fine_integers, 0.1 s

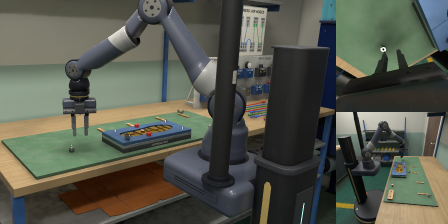R 464 306 85, -1 0 -100, -39 -92 1, 28. Base. Camera -616 796 457, 75 -62 -24, -63 -78 4
46352,30595,8500,30738,-6181,-87,2806,0,0,0

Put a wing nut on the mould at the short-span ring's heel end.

47605,33120,7298,30923,-5658,22,2806,0,-2,2
